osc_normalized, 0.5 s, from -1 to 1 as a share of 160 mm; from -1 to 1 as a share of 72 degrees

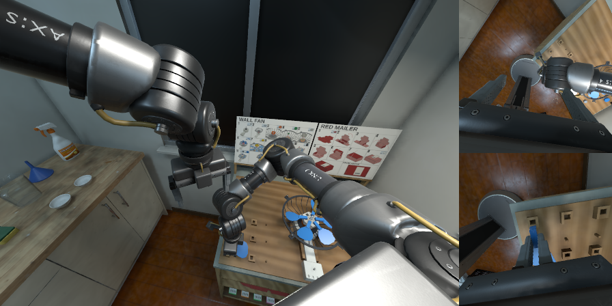R 357 -131 932, 0 0 -100, 88 -47 0, 11. L 382 -61 1302, 0 0 -100, 0 -100 0, 110. Base. Head -22 39. Camera 130 -32 1637, 72 -29 -63, -37 -93 0

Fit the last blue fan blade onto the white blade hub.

[-0.004, -0.548, 0.403, -0.004, 0.000, 0.422, 1.00, 0.000, 0.000, 0.000, 0.000, 0.000, 0.000, -1.00, 0.000, 0.000, 0.000, 0.000, 0.000]
